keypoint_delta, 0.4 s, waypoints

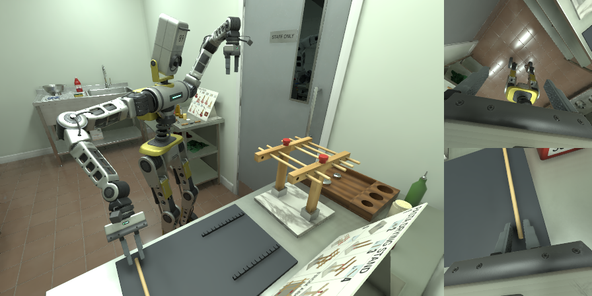R -259 561 406, 35 77 -53, -83 0 -55, 23. L 54 102 1134, 0 100 0, -40 0 -92, 110. Base. Camera 602, 0 44 90, 100 0 0

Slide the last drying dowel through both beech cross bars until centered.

R500517501 L500500500
